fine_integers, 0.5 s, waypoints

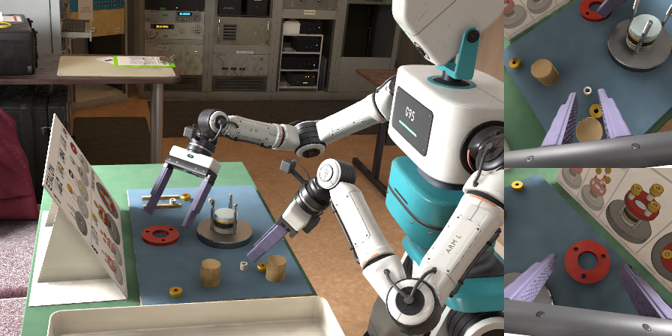R 648 -155 59, 43 46 -78, 73 -68 0, 107. L 458 27 66, 52 -27 -81, -46 -89 0, 35. Base. Camera 689 1236 766, -16 -91 -38, -99 14 7
64794,-15511,5868,-25036,-10969,-8876,10709,45794,2743,6621,27763,-6741,8980,3485,0,0,0

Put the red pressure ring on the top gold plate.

66436,-13648,2920,-25031,-10975,-8890,10709,45773,2747,6621,27744,-6761,8920,3549,-17,-8,1
